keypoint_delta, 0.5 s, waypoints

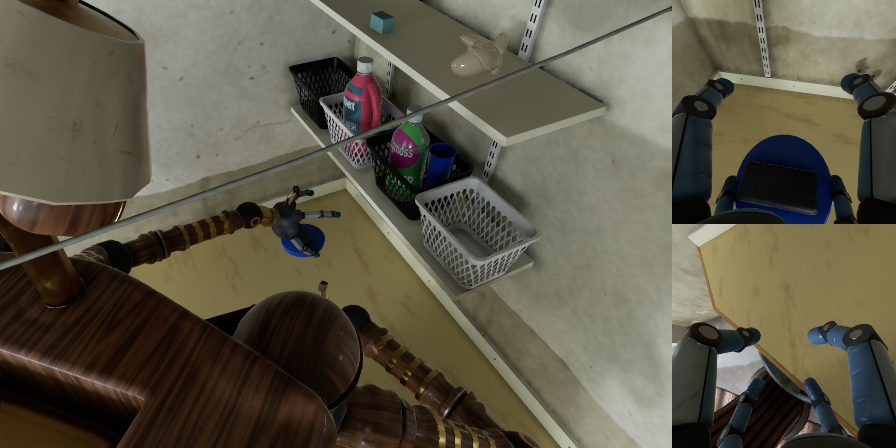R -59 1126 735, -42 81 41, 71 58 -40, 94, tips 0 -57 179, 57 0 179, 0 57 179, -56 0 179. L -55 1134 1197, 65 56 51, 75 -59 -31, 195, tips 0 109 178, 101 0 182, 3 -118 174, -117 3 174. Camera 1395, 2 69 72, 100 -2 0

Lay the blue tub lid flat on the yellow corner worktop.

R500550500496497501504503499t500500500i500500500m500500500r500500500 L500550500497503501503497499t500500500i500500500m497504502r505498502
